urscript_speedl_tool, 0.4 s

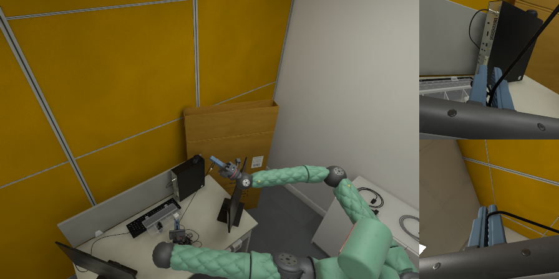R 19 834 877, -81 -53 26, -33 77 54, 2. L -227 1524 948, -13 -13 98, 99 0 14, 8. Camera 1702, 0 63 78, 100 -1 0

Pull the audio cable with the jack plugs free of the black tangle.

speedl(in_tool([0.008, -0.016, 0.006, 0.00, 0.00, 0.00]), a=5) # right
rq_move(255) # right
speedl(in_tool([0.000, 0.000, 0.000, 0.00, 0.00, 0.00]), a=5) # left
rq_move(235) # left
